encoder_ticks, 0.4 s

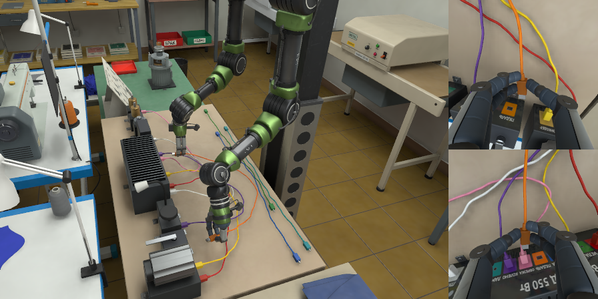R joints -34 -6 86 -26 -100 -50, 362 -77 886, 5 13 -99, 10 99 14, 8, tips 0 -11 144, 12 12 146, -12 16 147. L joints 27 -9 86 -32 -67 -99, 360 403 871, 6 -12 -99, -12 98 -13, 8, tips 0 12 144, 12 -11 146, -12 -14 147. Torso joints 845. Base. Camera 630 1125 1768, -30 -76 -58, -94 34 4
1666,1982,3030,1751,913,1480,8,0,-11,144,12,12,146,-12,16,147,2355,1950,3032,1679,1283,921,8,0,12,144,12,-11,146,-12,-14,147,845,0,0,2048

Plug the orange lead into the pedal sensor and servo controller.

1652,2032,2952,1729,996,1405,0,0,8,135,12,-3,139,-12,-2,140,2325,1975,2982,1705,1354,848,0,0,-7,135,12,3,140,-12,4,140,845,0,0,2048
